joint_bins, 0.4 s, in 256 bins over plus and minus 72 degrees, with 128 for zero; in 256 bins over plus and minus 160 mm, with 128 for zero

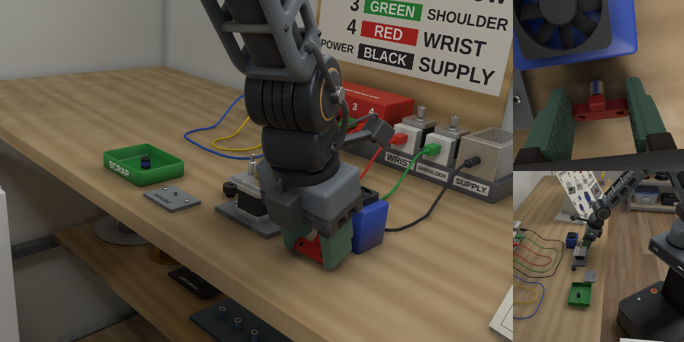R joints 24 28 111 -8 20 17, 504 -210 901, 30 -19 -94, -56 -83 -1, 45. Torso joints 486. Camera -60 -227 1193, 92 15 -36, 18 -98 7

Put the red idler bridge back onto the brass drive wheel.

128 124 117 138 153 119 91 128
